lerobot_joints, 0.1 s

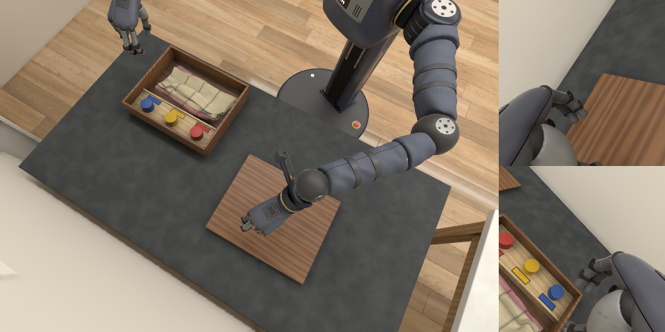R joints 92 21 -53 44 75 -82 -20, 731 -189 244, 0 0 -100, 79 62 0, 44, tips 15 17 124, 24 76 125, 6 76 125, -10 40 66, -21 39 59. L joints 90 49 -93 64 82 -47 13, 720 372 79, 6 1 -100, -99 10 -6, 59, tips 15 -10 124, 23 -83 125, 6 -84 125, -10 -40 66, -21 -39 59. Torso joints 563. Base. Camera 813 449 870, -19 -26 -95, -83 56 1
{"right_j1.pos": 92.2, "right_j2.pos": 21.0, "right_j3.pos": -52.7, "right_j4.pos": 43.6, "right_j5.pos": 74.8, "right_j6.pos": -82.0, "right_j7.pos": -19.5, "right_grip.pos": 46, "right_thumb_x.pos": 15.1, "right_thumb_y.pos": 17.1, "right_thumb_z.pos": 124.1, "right_index_x.pos": 24.0, "right_index_y.pos": 76.2, "right_index_z.pos": 125.5, "right_middle_x.pos": 6.3, "right_middle_y.pos": 76.1, "right_middle_z.pos": 125.5, "right_ring_x.pos": -9.9, "right_ring_y.pos": 40.1, "right_ring_z.pos": 65.8, "right_little_x.pos": -21.2, "right_little_y.pos": 38.8, "right_little_z.pos": 59.3, "left_j1.pos": 90.2, "left_j2.pos": 48.9, "left_j3.pos": -93.4, "left_j4.pos": 64.5, "left_j5.pos": 82.2, "left_j6.pos": -47.5, "left_j7.pos": 13.3, "left_grip.pos": 62, "left_thumb_x.pos": 15.2, "left_thumb_y.pos": -9.5, "left_thumb_z.pos": 124.4, "left_index_x.pos": 23.4, "left_index_y.pos": -83.4, "left_index_z.pos": 125.4, "left_middle_x.pos": 6.1, "left_middle_y.pos": -83.8, "left_middle_z.pos": 125.4, "left_ring_x.pos": -10.1, "left_ring_y.pos": -40.5, "left_ring_z.pos": 65.9, "left_little_x.pos": -21.4, "left_little_y.pos": -38.7, "left_little_z.pos": 59.2, "t1.pos": 562.7, "forward.pos": 0.0, "left.pos": 0.0, "turn_left.pos": 0.0}

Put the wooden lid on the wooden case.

{"right_j1.pos": 92.3, "right_j2.pos": 21.0, "right_j3.pos": -52.7, "right_j4.pos": 43.7, "right_j5.pos": 74.8, "right_j6.pos": -82.0, "right_j7.pos": -19.5, "right_grip.pos": 46, "right_thumb_x.pos": 14.9, "right_thumb_y.pos": 17.7, "right_thumb_z.pos": 124.0, "right_index_x.pos": 23.9, "right_index_y.pos": 76.3, "right_index_z.pos": 125.5, "right_middle_x.pos": 6.0, "right_middle_y.pos": 76.0, "right_middle_z.pos": 125.7, "right_ring_x.pos": -10.0, "right_ring_y.pos": 40.2, "right_ring_z.pos": 65.4, "right_little_x.pos": -20.8, "right_little_y.pos": 38.8, "right_little_z.pos": 59.3, "left_j1.pos": 89.6, "left_j2.pos": 54.9, "left_j3.pos": -92.2, "left_j4.pos": 72.0, "left_j5.pos": 83.7, "left_j6.pos": -47.8, "left_j7.pos": 10.2, "left_grip.pos": 61, "left_thumb_x.pos": 15.4, "left_thumb_y.pos": -10.0, "left_thumb_z.pos": 124.4, "left_index_x.pos": 23.4, "left_index_y.pos": -83.5, "left_index_z.pos": 125.3, "left_middle_x.pos": 6.4, "left_middle_y.pos": -83.2, "left_middle_z.pos": 125.9, "left_ring_x.pos": -10.2, "left_ring_y.pos": -40.6, "left_ring_z.pos": 65.7, "left_little_x.pos": -21.1, "left_little_y.pos": -38.8, "left_little_z.pos": 59.2, "t1.pos": 562.7, "forward.pos": 0.0, "left.pos": 0.0, "turn_left.pos": 0.0}
